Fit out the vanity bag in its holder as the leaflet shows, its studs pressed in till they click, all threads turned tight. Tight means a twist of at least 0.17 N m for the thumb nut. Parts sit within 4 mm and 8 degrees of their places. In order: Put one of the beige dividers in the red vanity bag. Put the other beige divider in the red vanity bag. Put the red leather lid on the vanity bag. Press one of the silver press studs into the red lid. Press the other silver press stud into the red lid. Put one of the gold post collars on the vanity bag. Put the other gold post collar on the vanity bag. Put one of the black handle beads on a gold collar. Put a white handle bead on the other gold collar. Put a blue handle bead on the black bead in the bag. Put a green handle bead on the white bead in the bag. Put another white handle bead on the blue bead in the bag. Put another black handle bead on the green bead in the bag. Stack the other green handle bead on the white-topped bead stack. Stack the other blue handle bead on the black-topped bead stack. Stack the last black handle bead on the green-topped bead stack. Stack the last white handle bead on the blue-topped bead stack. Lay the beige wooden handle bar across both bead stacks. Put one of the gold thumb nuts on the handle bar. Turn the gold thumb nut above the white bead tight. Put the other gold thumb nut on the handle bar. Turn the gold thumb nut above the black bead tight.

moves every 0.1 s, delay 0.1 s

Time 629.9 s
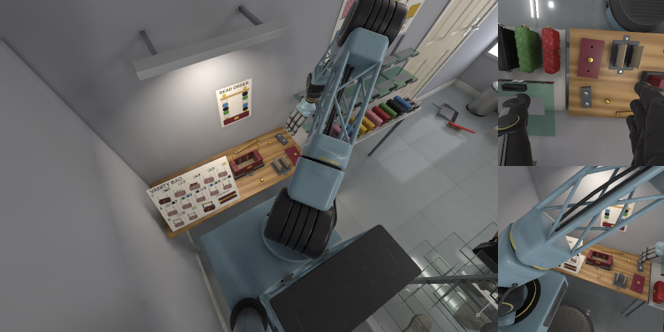C560 R580724456500600500413500451152t500408676i530590678m500590678r470590678e574563385

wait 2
R500499500
hold
Re500501498
Re499502497
Re499503496
hold
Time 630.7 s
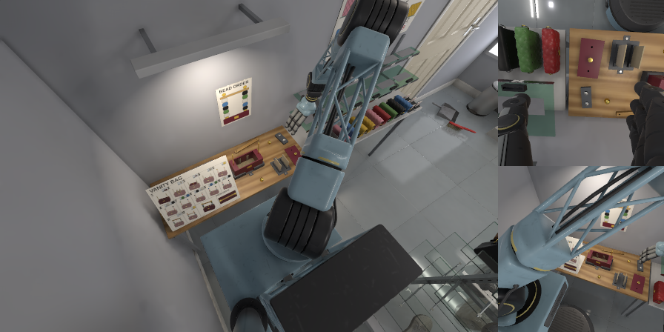C560 R580722456500600500413500451152t500408676i530590678m500590678r470590678e574562385

Re500503496
Re500503495
Re499505495
Re499504494
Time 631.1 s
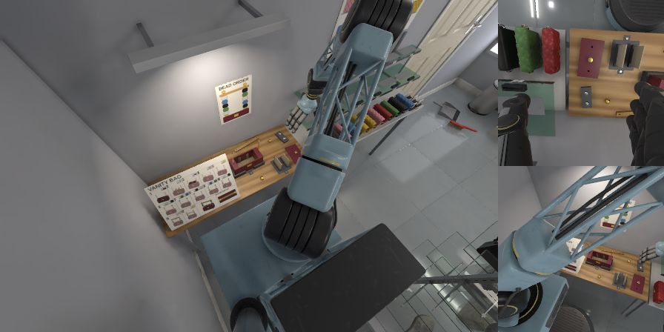C560 R580718456500600500413500451152t500408676i530590678m500590678r470590678e574559383

Re499505494
Re499505493
Re498506493
R500499500e498506493
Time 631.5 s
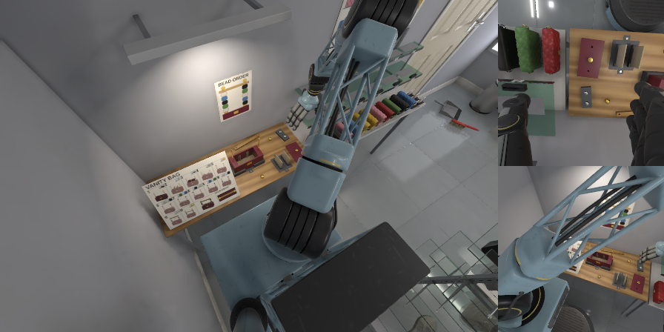C560 R580711456500600500413500451152t500408676i530590678m500590678r470590678e573555380

Re499507492
Re499508492
Re498509491
Re498509491
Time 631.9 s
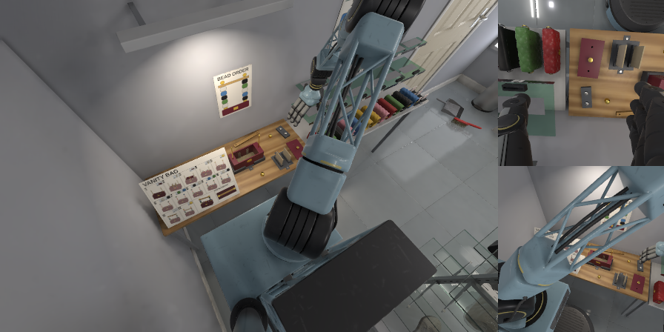C560 R580703456500600500413500451152t500408676i530590678m500590678r470590678e572550376

Re498509491
Re498509491
Re498510491
Re498510491
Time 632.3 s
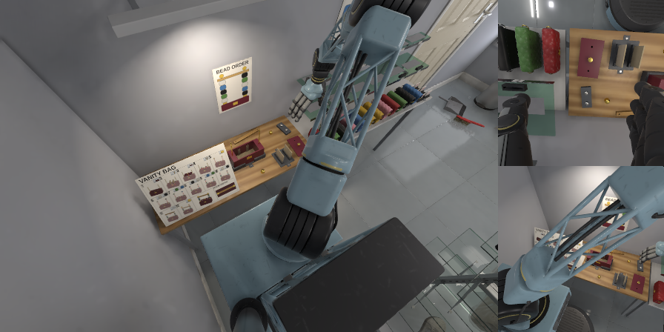C560 R580694456500600500413500451152t500408676i530590678m500590678r470590678e571544372

Re498510491
Re498510491
Re497511491
Re497512491
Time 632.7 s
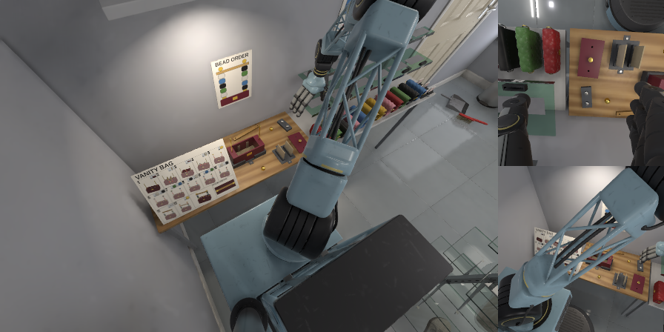C560 R580685455500600500413500451152t500408676i530590678m500590678r470590678e570540369

Re497512491
Re497512491
Re497512491
Re498512491
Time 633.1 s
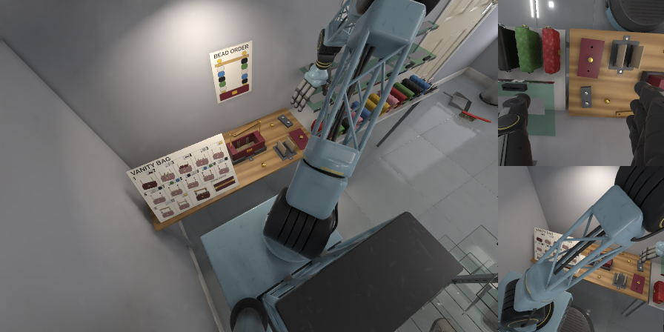C560 R580677455500600500413500451152t500408676i530590678m500590678r470590678e569535366

Re498512492
Re497512492
Re497513492
Re497514492
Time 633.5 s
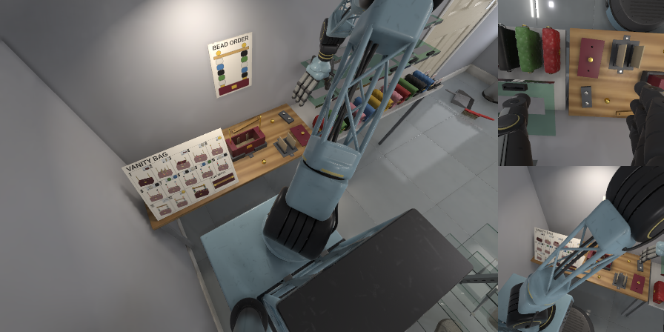C560 R580667456500600500413500451152t500408676i530590678m500590678r470590678e568532361

Re497514492
Re497514492
Re497514492
Re497515492
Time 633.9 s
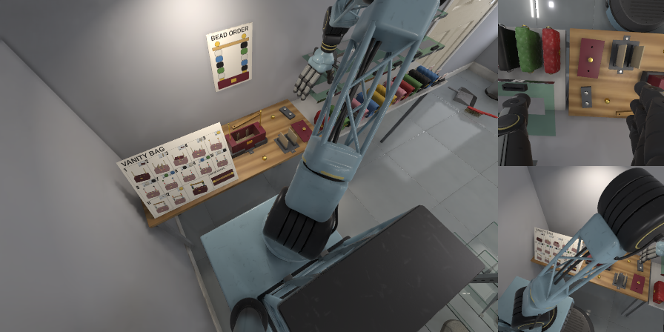C560 R580659455500600500413500451152t500408676i530590678m500590678r470590678e567528358

Re497515492
Re497515493
Re497515493
Re497516493
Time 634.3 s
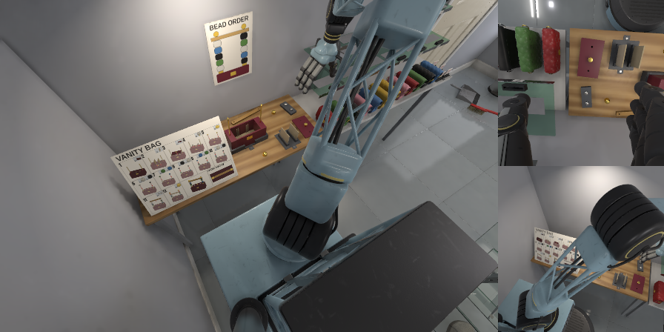C560 R580649455500600500413500451152t500408676i530590678m500590678r470590678e565526354

Re497516493
R500501500e498514495
Re498512496
Re498510496
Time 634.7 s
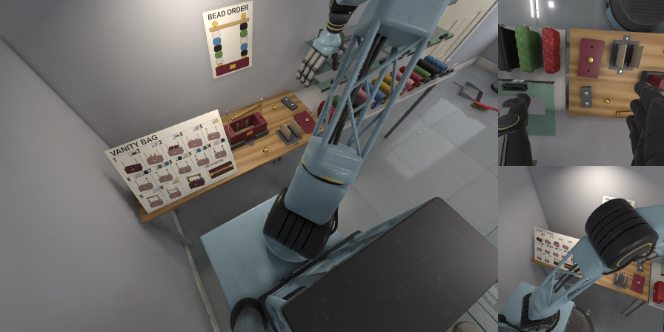C560 R580642456500600500413500451152t500408676i530590678m500590678r470590678e564523352

Re498510496
Re499509497
Re499508498
Re499507498
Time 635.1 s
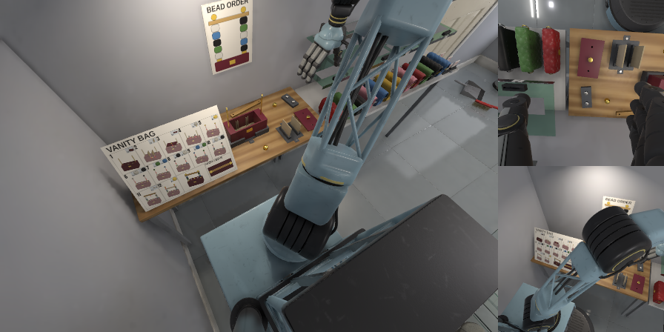C560 R580637455500600500413500451152t500408676i530590678m500590678r470590678e564522350

hold
Re499505498
hold
hold
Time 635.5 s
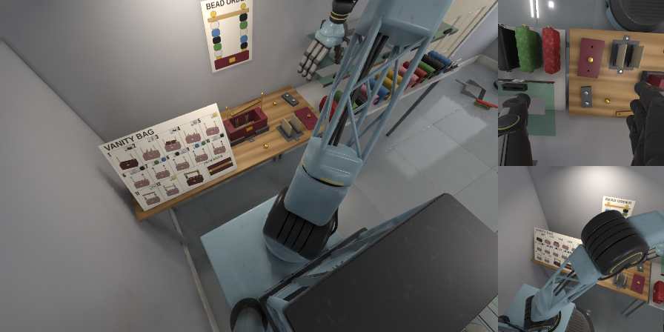C560 R580634455500600500413500451152t500408676i530590678m500590678r470590678e563522349

Re500502499
R500501500
hold
hold
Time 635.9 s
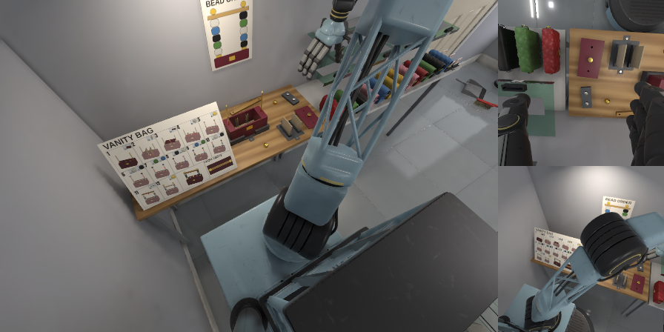C560 R580633456500600500413500451152t500408676i530590678m500590678r470590678e563522349

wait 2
Ri500507497r500507497
Ri500517491r500517491
Ri500523487r500523487
Ri500522486r500522486
Ri500516489r500516489
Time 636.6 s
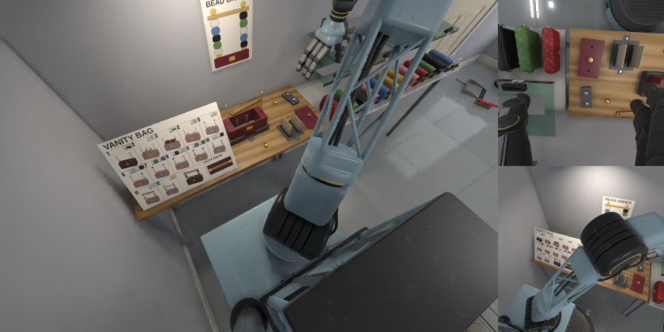C560 R580633456500600500413500451152t500408676i530608669m500590678r470608669e563522349

Ri500511492r500511492
Ri500507495r500507495
Ri500506496r500506496
R499501499t500502500m500498500
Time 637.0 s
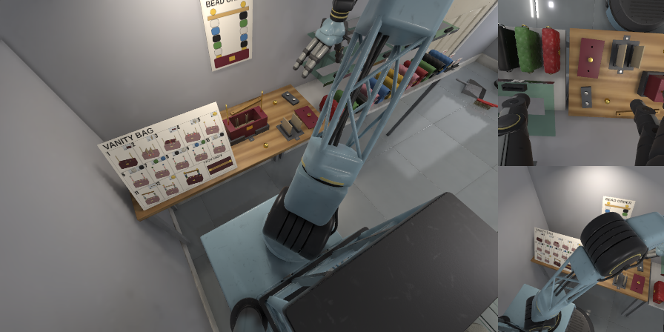C560 R580633456500600500413500451152t500407676i530622659m500590678r470622659e563522349

R495507493t500506500m500495500
R489515486499500501500t500509500m500492500
R481524478499500502500t500510500m500490500
R477532472499500502500t500510499m500490499
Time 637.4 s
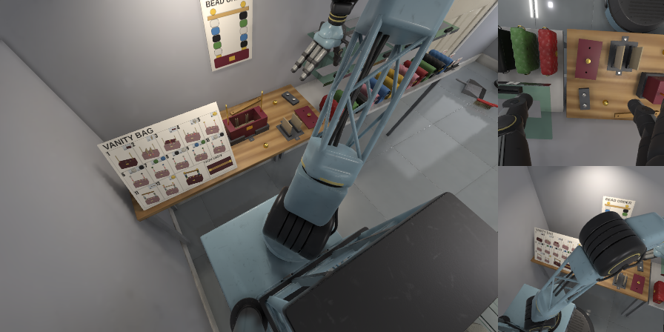C560 R577637452499600500413499451146t500415676i530624658m500583679r470624658e562520347

R474536467499500502500t500509499m500489499
R473537466499500502500t500507500m500490500
R473539467498500503500t500506500m500489500
R474540469498500503500t500506500m500489500
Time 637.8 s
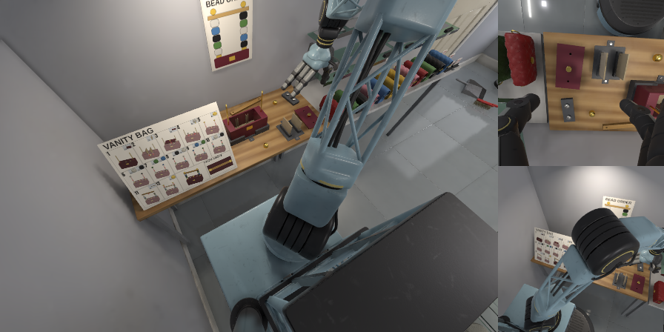C560 R568650440497600499413497451124t500424676i530623658m500571678r470623658e560518345

R478539474t500507500m500488500
R483535479499500502500t500508500m500489500
R490529488t500508500m500489500
R497521495t500509500m500488500
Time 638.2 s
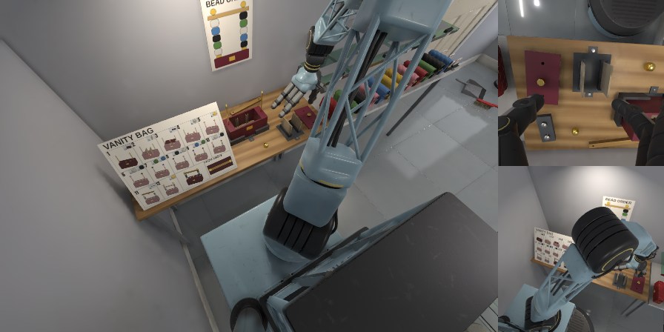C560 R558667429494600497413493451104t500431676i530623658m500558678r470623658e560519347

R499510499t500509500m500488500
Rt500509499m500488500
Rt500509500m500488500
Rt500509500m500488500
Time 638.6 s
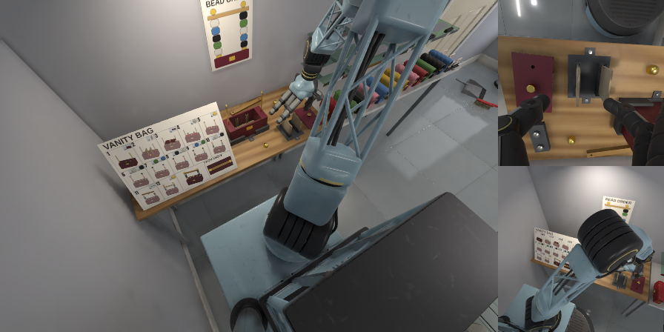C560 R557672428493600496413492451078t500441676i530623658m500543678r470623658e561521349

Rt500509500m500488500
Rt500510500m500488500
Rt500511500m500488500
Rt500512500m500489500
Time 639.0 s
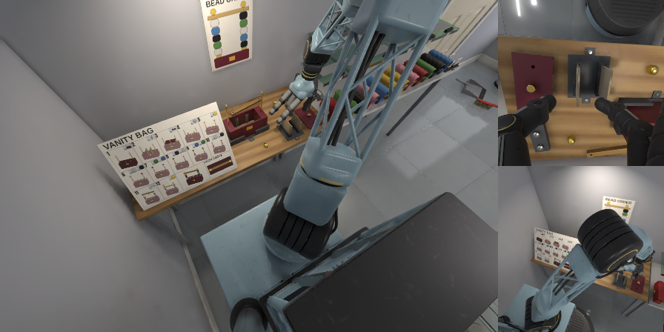C560 R557672428493600496413492451057t500450676i530623658m500530678r470623658e561521349

R501501500t500512500m500495500
R501504500t500512500m500496500
R501506500t500512500
R501506500t500513500
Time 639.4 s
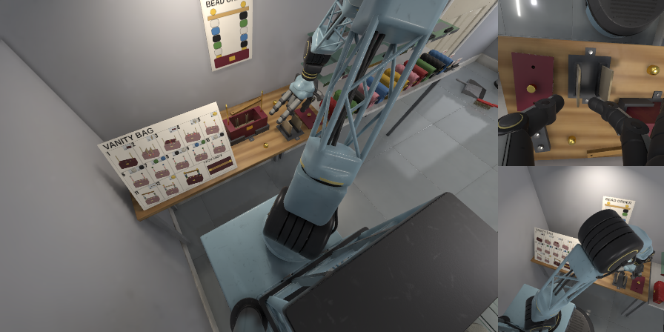C560 R557673428493600496413492451033t500465676i530623658m500521678r470623658e561521350

R501506500t500509500
R500506500t500509497i500499500m500485495r500499500
R500506500500499500500t500502500i500501499m500499500r500501499
R500506500t500503500i500502498m500502501r500502498
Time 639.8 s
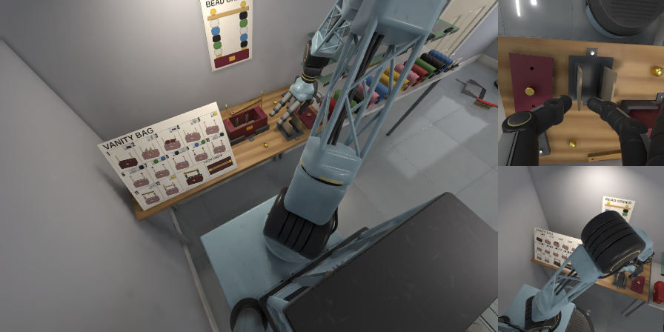C560 R558676428493600496413492451015t500476675i530621660m500514676r470621660e562523351

R501506500t500502501i500505496r500505496
R500506500m500504501
R500506500
R500506500i500501499r500501499
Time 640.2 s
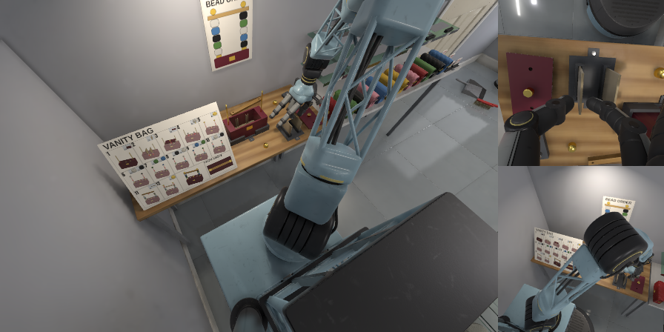C560 R558679428493600496413492451018t500478676i530624657m500519678r470624657e562524353

R500504500
R500502500
hold
hold
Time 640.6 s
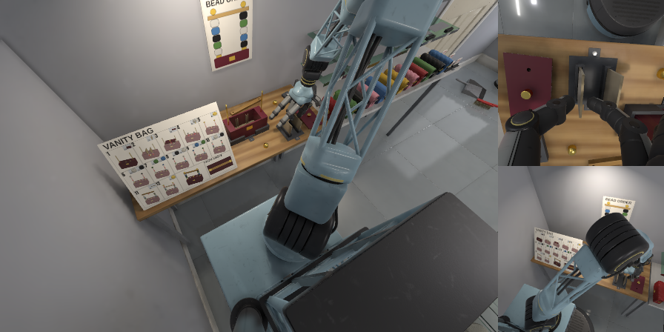C560 R558680428493600496413492451018t500478676i530625657m500519678r470625657e563524354

Rm500499500
Rt500504500m500496500
Rt500505500m500494500
Rt500505500
Rt500505500m500494500
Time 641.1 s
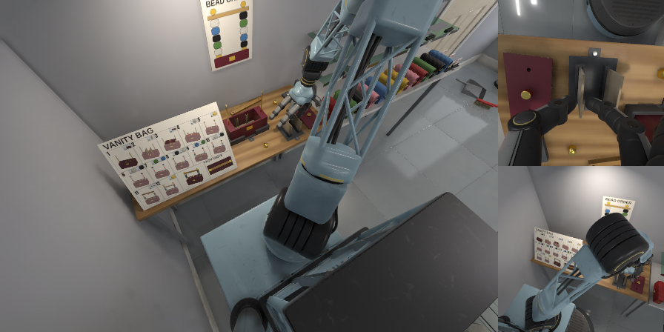C560 R558680428493600496413492451009t500482676i530625657m500515678r470625657e563525354

Rt500505500m500494500
Rt500505500m500494500
Rt500505500m500495500
Rt500503499i500499501m500493497r500499501
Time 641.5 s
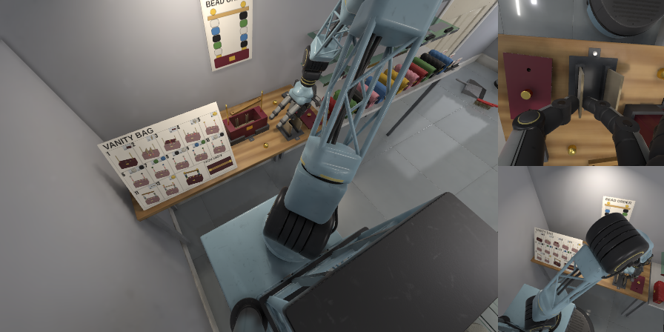C560 R558680428493600496413492451001t500486676i530625657m500510679r470625657e563524354

Rt500510495i500496504m500483491r500496504
Rt500516491i500493506m500473484r500493506
R500495500t500518491i500492507m500472484r500492507
R499488500i500490508m500472485r500490508
R498483499i500493505r500493505
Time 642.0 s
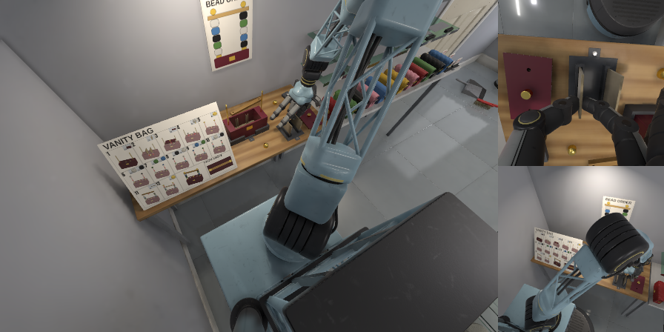C560 R558679428493600496413492451000t500487675i530616664m500508678r470616664e562523352

R497483499500501500500i500494504r500494504
R495484498i500496503r500496503
R492483498500502499500i500495503r500495503
R484477495500503499500
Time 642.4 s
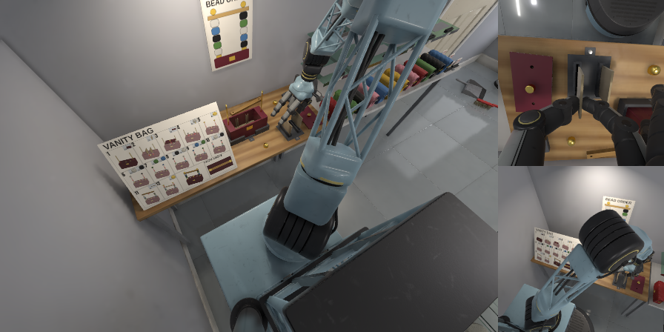C560 R557673427493600497413492451000t500487675i530610669m500508678r470610669e561521349

R474471493500505499500i500498501r500498501
R466470491501506500500i500497502r500497502
R460474489501507500500
R451481488501508500500
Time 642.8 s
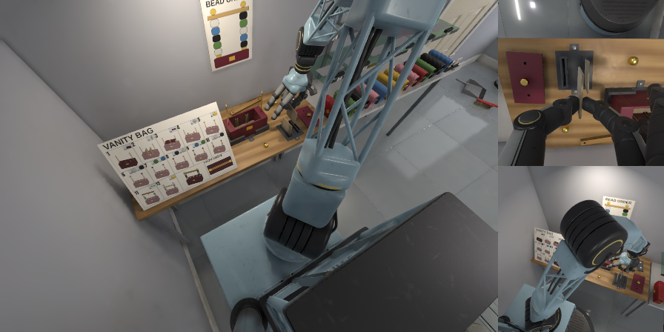C560 R545660424494600498409494458000t500487675i530605672m500508678r470605672e551513339

R442485488501510499500
R436489490501510500500i500501499r500501499
R435493495502508500500
R441498499502504501500
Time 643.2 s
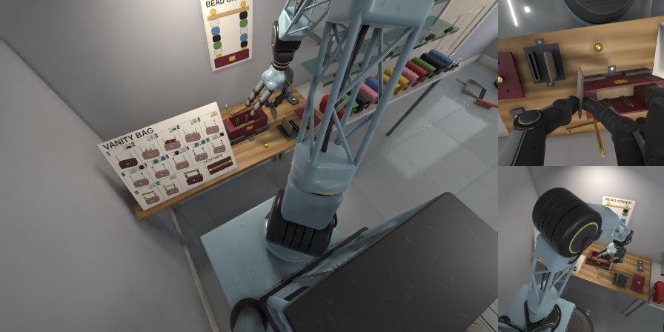C560 R524655420495600501405495470000t500487675i530603673m500508678r470603673e541509334

R447500501502498501500i500498501r500498501
R457500501502494502500
R466499500502492502500i500496502r500496502
R476498501501492502500
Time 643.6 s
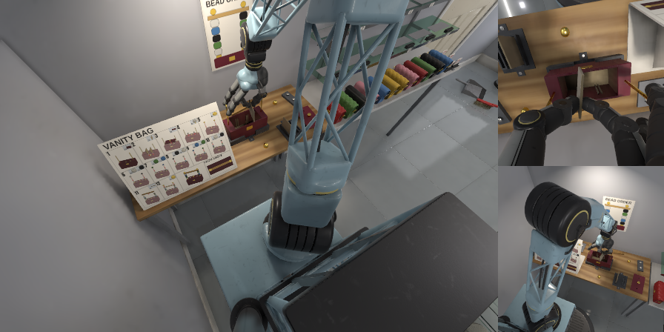C560 R499654420494600504405495468000t500487675i530603673m500508678r470603673e533509335

R482497502501493503500
R487497503501494503500i500497501r500497501
R491498502501495502500
R494500502500497501500
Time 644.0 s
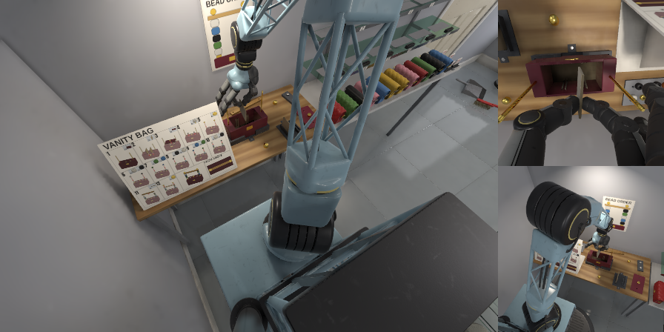C560 R492653421490599505409493459000t500487675i530599675m500508678r470599675e533510336

R496502501500498501500t500518492i500497501r500497501
R498504501
R499506500500499501500
R500506500
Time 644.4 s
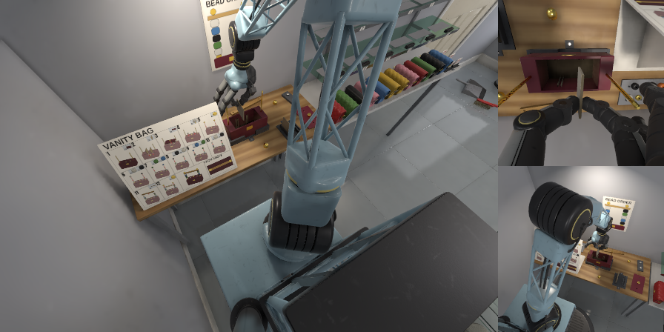C560 R490654421489599505410492456000t500488675i530596676m500508678r470596676e533511338

hold
hold
hold
R501501499
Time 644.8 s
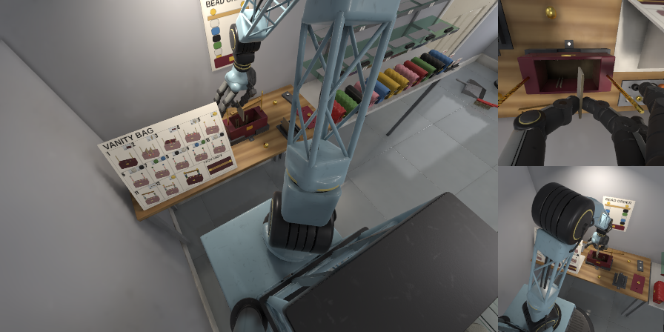C560 R490656421489599504411492456000t500488675i530595676m500508678r470595676e534511339

R503504497500497500500
R505507496500493501500
R504508497
R502507498
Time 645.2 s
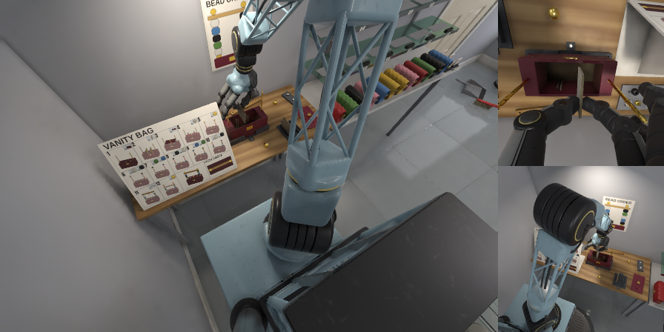C560 R492658420488599504414491451000t500488675i530595676m500508678r470595676e535511339

R501505498
R502503497
R502502497
R501502498499500500500
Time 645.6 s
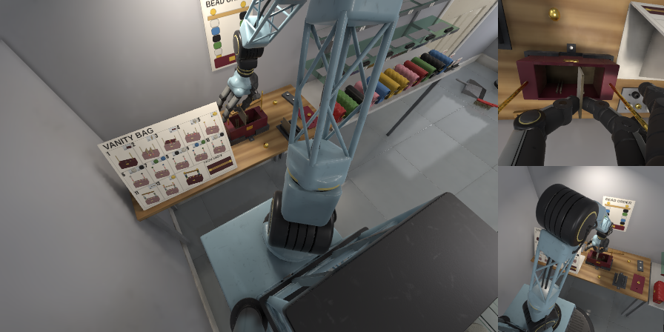C560 R493660419488599504414491451000t500488675i530595676m500508678r470595676e535512340

R500503500
R500504502499500499500
R499503501499500499500
R499501500
